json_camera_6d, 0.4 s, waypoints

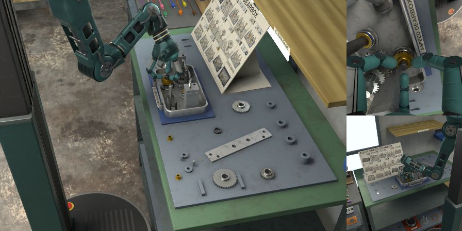R -24 -138 1681, 2 75 66, -77 -41 48, 30, tips 0 -24 137, 20 12 136, -20 12 136. Base. Camera 1941, -1 -75 -66
{"arm": {"position": [-0.024, -0.138, 1.681], "rotation": [-0.636, 0.520, -0.570, -0.772, -0.413, 0.484], "gripper": 0.030, "thumb": [0.000, -0.024, 0.137], "index": [0.020, 0.012, 0.136], "middle": [-0.020, 0.012, 0.136]}, "base": [0.000, 0.000, 0.000]}

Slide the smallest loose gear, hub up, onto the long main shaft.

{"arm": {"position": [-0.022, -0.172, 1.638], "rotation": [-0.634, 0.556, -0.537, -0.771, -0.405, 0.491], "gripper": 0.045, "thumb": [0.000, -0.031, 0.137], "index": [0.027, 0.016, 0.136], "middle": [-0.027, 0.016, 0.136]}, "base": [0.000, 0.000, -0.001]}
